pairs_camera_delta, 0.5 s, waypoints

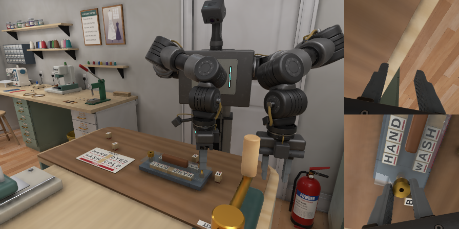R 96 154 671, 1 95 30, 7 -30 95, 25. L 283 170 587, 2 95 30, 96 6 -27, 40. Base. Camera 433, -2 -95 -30

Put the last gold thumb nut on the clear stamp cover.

R: position x=-1 y=+9 z=+2 grip=-5 | L: position x=+0 y=+0 z=+0 | base forward=+0 left=+0 turn_left=+0.0
